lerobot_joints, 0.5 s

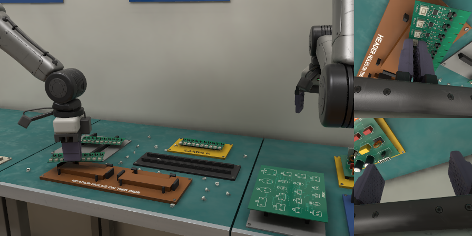R joints -31 4 -3 138 -1 -99 20, 215 -238 953, 13 -4 -99, 26 97 0, 94. L joints -40 66 -56 123 -10 -51 16, -40 328 852, 0 -1 -100, 92 38 -1, 6. Torso joints 541. Base. Camera -724 -172 1186, 91 31 -28, 32 -95 0
{"right_j1.pos": -31.2, "right_j2.pos": 4.2, "right_j3.pos": -2.9, "right_j4.pos": 137.6, "right_j5.pos": -0.6, "right_j6.pos": -99.2, "right_j7.pos": 19.8, "right_grip.pos": 100, "left_j1.pos": -39.9, "left_j2.pos": 65.6, "left_j3.pos": -56.3, "left_j4.pos": 122.5, "left_j5.pos": -10.4, "left_j6.pos": -51.2, "left_j7.pos": 15.5, "left_grip.pos": 6, "t1.pos": 540.9, "forward.pos": 0.0, "left.pos": 0.0, "turn_left.pos": 0.0}

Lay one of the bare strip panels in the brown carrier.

{"right_j1.pos": -31.2, "right_j2.pos": 4.2, "right_j3.pos": -2.9, "right_j4.pos": 137.7, "right_j5.pos": -0.6, "right_j6.pos": -99.2, "right_j7.pos": 19.8, "right_grip.pos": 100, "left_j1.pos": -37.0, "left_j2.pos": 62.2, "left_j3.pos": -61.7, "left_j4.pos": 121.1, "left_j5.pos": -13.4, "left_j6.pos": -54.2, "left_j7.pos": -5.9, "left_grip.pos": 5, "t1.pos": 540.7, "forward.pos": 0.0, "left.pos": 0.0, "turn_left.pos": 0.0}
